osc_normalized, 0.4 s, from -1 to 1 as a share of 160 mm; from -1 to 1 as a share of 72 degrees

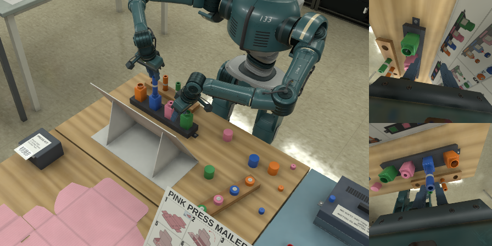R 401 -247 1052, -27 0 -96, 1 -100 -1, 22. L 466 -59 998, 0 -34 -94, 100 0 0, 52. Base. Camera 1342 638 2050, -57 -43 -70, -64 77 4

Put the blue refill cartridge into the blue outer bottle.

[0.003, 0.002, -0.340, 0.000, 0.000, 0.000, 0.99, 0.000, 0.000, 0.000, 0.000, 0.000, 0.000, 0.06, 0.000, 0.000, 0.000]
